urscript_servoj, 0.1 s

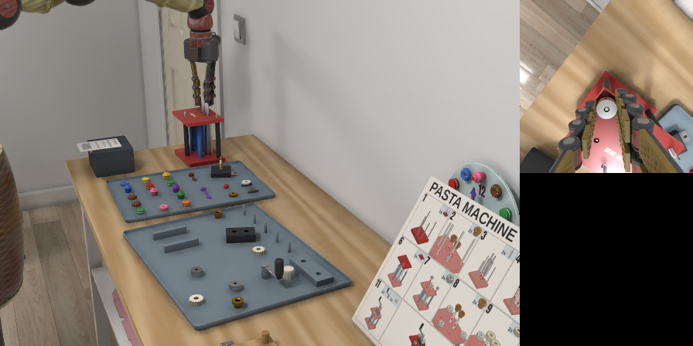R joints -14 64 9 36 0 71 166, 840 210 163, -1 0 -100, 48 -88 0, 22. Torso joints 311. Base. Camera -209 -1566 745, 54 76 -37, 81 -58 -1
servoj([-0.2519, 1.1151, 0.1649, 0.6303, 0.0007, 1.2323, 2.8896])
rq_move(212)
set_torso([0.311])
set_base([0.000, 0.000, 0.0000])

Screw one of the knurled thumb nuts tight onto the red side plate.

rq_move(183)
